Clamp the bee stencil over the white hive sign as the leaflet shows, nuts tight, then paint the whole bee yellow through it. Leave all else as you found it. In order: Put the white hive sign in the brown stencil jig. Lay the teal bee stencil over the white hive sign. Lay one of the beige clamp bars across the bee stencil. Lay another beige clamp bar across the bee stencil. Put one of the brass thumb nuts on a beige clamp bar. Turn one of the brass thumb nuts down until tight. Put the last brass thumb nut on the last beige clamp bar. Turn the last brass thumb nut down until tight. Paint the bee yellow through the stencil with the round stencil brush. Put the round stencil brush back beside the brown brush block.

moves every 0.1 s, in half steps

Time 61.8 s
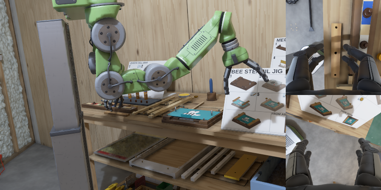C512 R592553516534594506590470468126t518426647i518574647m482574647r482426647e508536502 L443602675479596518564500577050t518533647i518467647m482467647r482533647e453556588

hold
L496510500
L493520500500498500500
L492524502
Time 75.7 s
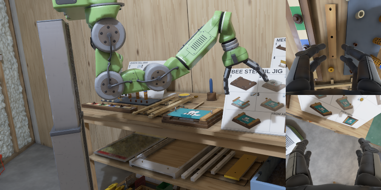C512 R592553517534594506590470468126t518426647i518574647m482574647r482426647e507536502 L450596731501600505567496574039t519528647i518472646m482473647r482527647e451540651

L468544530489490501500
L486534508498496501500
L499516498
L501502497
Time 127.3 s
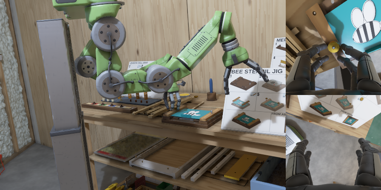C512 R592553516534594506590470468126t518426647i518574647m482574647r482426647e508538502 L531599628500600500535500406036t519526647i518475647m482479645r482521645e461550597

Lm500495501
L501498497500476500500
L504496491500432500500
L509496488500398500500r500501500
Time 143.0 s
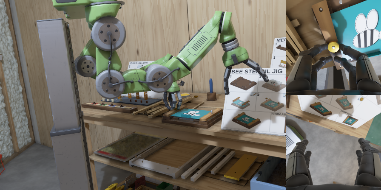C512 R593553516534594506590470468126t518426647i518574647m482574647r482426647e508537502 L531599627500600499550500414024t519520647i518480646m482491643r482509643e461549596

Li500513496
hold
L497498499500504500500t500492497i500512496r500501500
L497498502500528500500i500511497m500499500e503506501
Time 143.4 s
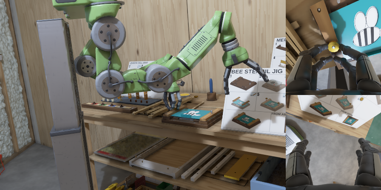C512 R592553516534594506590470468126t518426647i518574647m482574647r482426647e508537502 L531599627500600499547500412023t518520647i518480646m482491643r482508643e461549596

L496498505500548500500t500493498m500498500r500502501
L496498505500538500500i500510497
Lt500493498i500512496m500499500r500500501
Le500510500
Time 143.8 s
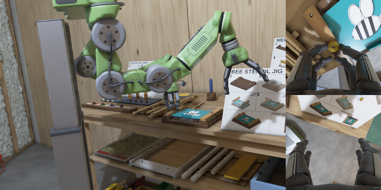C512 R592553516534594506590470468126t518426647i518574647m482574647r482426647e508538502 L530599628500600499526499403023t519519647i518480647m482490643r482510644e461549597

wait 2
Lt500495499i500508498r500501500
Lt500498499i500503499
Lt500501500i500499500
Lt500501500i500499500m500498500r500501500
Lt500502500i500498500m500497500r500502500
Lt500502500i500498500m500496500r500503500
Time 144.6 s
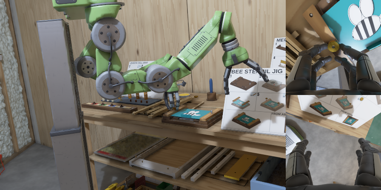C512 R592553516534594506590470468126t518426647i518574647m482574647r482426647e508538502 L530599628500600499526500403028t519522647i518478647m482488643r482511644e461550597

Lt500506500i500495500m500492501r500509501
Lt500507500i500493500m500487502r500514502
Lm500488503r500513502
Lt499502500i500497500m500491502r500510502
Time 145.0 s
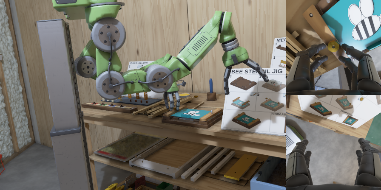C512 R592553516534594506590470468126t518426647i518574647m482574647r482426647e508538502 L530599628500600499526500403041t519529647i518472647m482476646r482524646e461550597

Lm500495502
Lm500497501
L498496501t500502500i500498500m500496500r500503500
L499478505499496498500r500503500
L496458514501488497500t500501500i500499500m500498500r500502500e507490505
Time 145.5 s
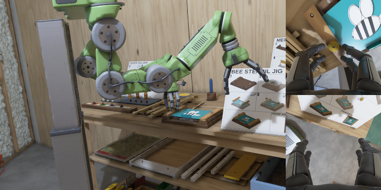C512 R592553516534594506590470468126t518426647i518574647m482574647r482426647e508538502 L530598628500600499527499404044t518530647i518470647m482471647r482529647e462549597

L492452542502466496500e513492511
L488458571504442495500
L484468590503428494500
L483480595503424494500
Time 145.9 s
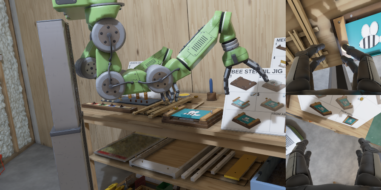C512 R592553516534594506590470468126t518426647i518574647m482574647r482426647e508538502 L529589641504600502559499419044t518530647i518470647m482470647r482530647e464548600

L477486594504422491500
L471488590506422487500
L465492587508424486500
L460494583507426484500
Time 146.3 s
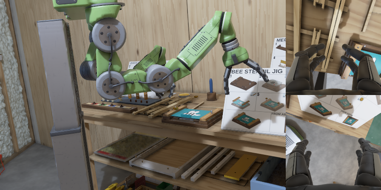C512 R593553516534594506590470468126t518426647i518574647m482574647r482426647e508538502 L524587660509599508592494462044t518530647i518470647m482470647r482530647e466552605

L454496577507426484500
L447498569505424485500
L441500559501424490500
L435498548498422492500
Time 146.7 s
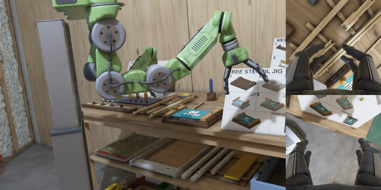C512 R592553516534594506590470468126t518426647i518574647m482574647r482426647e508538502 L514587676513598516598485515044t518530647i518470647m482470647r482530647e464556608

L428498539494422494500
L425498534491422496500
L428498534492422493500
L433496540496422489500
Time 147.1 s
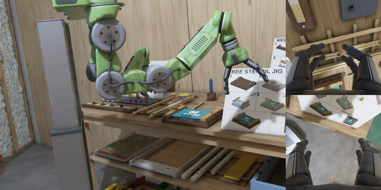C512 R592553516534594506590470468126t518426647i518574647m482574647r482426647e508538502 L499587684508598516573483566044t518530647i518470647m482470647r482530647e462557611

L440494548503424485500
L446494554507426484500
L454494556511430482500
L462494554511436482500
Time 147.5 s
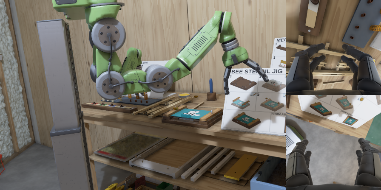C512 R592553516534594506590470468126t518426647i518574647m482574647r482426647e508538502 L488586695509597524527474593044t518530647i518470647m482470647r482530647e460561616

L471494542511450487500
L479494528508466491500
L486496512504482495500
hold
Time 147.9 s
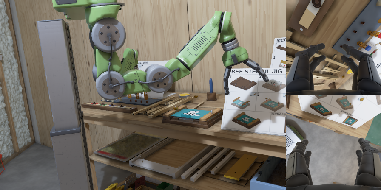C512 R592553516534594506590470468126t518426647i518574647m482574647r482426647e508538502 L484585703509594531499469595044t518530647i518470647m482470647r482530647e460563618

hold
hold
hold
hold
L501498497
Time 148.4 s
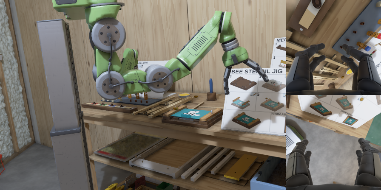C512 R592553516534594506590470468126t518426647i518574647m482574647r482426647e508538502 L484585703509594532499468595044t518530647i518470647m482470647r482530647e460563618

hold
hold
hold
B500501498
B498504490
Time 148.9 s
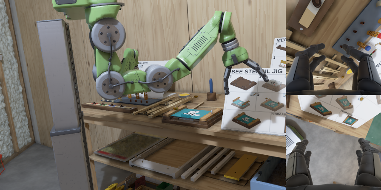C512 R592553516534594506589470467126t518426647i518574647m482574647r482426647e508538502 L485585702509594532500468595044t518530647i518470647m482470647r482530647e460563618

B496509479
B494515468
L496500500 B492520457
B490525448
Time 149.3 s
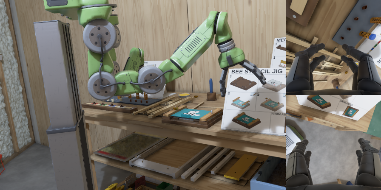C512 R585553506534594502586470458126t518426647i518574647m482574647r482426647e502538501 L497585703512594531509468594044t518530647i518470647m482470647r482530647e463563621

B489529439
B488532432
B487534425
B486536421
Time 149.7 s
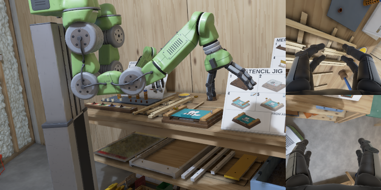C512 R569553492534594495576470442126t518426647i518574647m482574647r482426647e486538503 L521585702518594527528468591044t518530647i518470647m482470647r482530647e472563628

B486538418
B486539416
B486539417
B486538419
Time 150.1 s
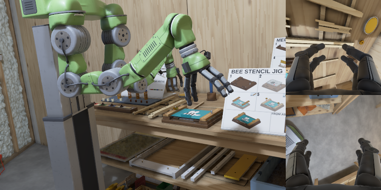C512 R546553478532594487560470426126t518426647i518574647m482574647r482426647e469538508 L549585693524594522549468581044t518530647i518470647m482470647r482530647e484563633

B487536422
B488534428
B489530435
B490527442
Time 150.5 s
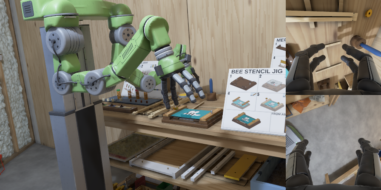C512 R524553471529594481544470415126t518426647i518574647m482574647r482426647e454538516 L572585681528595517564469570044t518530647i518470647m482470647r482530647e495563635

B491522450
B492518461
B494513472
B497508483
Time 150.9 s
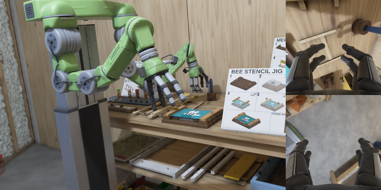C512 R513553469527594478534470411126t518426647i518574647m482574647r482426647e447538522 L582585673530594514571468563044t518530647i518470647m482470647r482530647e502563635

hold
hold
hold
hold
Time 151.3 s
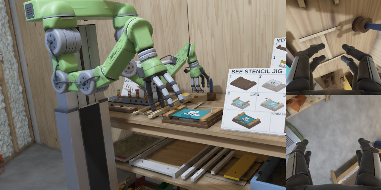C512 R512554468526594478534470411126t518426647i518574647m482574647r482426647e446538523 L582585672530594514571468562044t518530647i518470647m482470647r482530647e502563635

hold
L498490520496486497500
L499478538493468495500
L498468561489448494500
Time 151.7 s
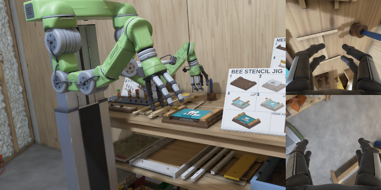C512 R512553469526594478534470411126t518426647i518574647m482574647r482426647e446538523 L582583678530594515561469573044t518530647i518470647m482470647r482530647e504562637

L497462579485434491500
L499464589484424489500
L498472593484422487500
L498484593485422485500
